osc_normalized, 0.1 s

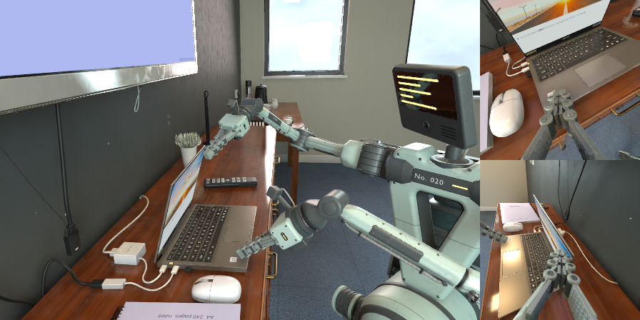R 530 -479 189, 86 22 -46, 25 -97 0, 0. L 621 -202 33, 36 -69 -63, -89 -46 -1, 0. Camera 1023 309 463, -58 -75 -31, -79 61 -2

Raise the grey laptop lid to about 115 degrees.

[0.102, -0.088, 0.009, -0.001, 0.008, -0.106, 0.99, 0.000, 0.000, 0.000, 0.000, 0.000, 0.000, 1.00]
